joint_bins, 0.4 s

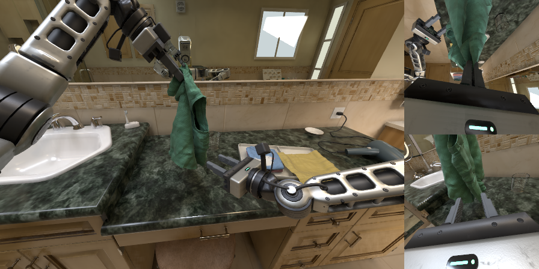R joints 101 54 -126 132 -30 -42 -63, 468 -74 184, 78 61 -14, 62 -79 0, 42. L joints 102 11 -44 51 -91 100 135, 558 27 425, 18 -62 -77, 98 4 21, 2. Torso joints 316. Base. Head -4 28. Camera 131 -6 462, 88 -6 -47, -7 -100 0

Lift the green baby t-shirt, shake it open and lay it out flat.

128 128 128 128 128 128 128 97 128 128 128 128 128 128 128 0 128 128 128 128 128 128
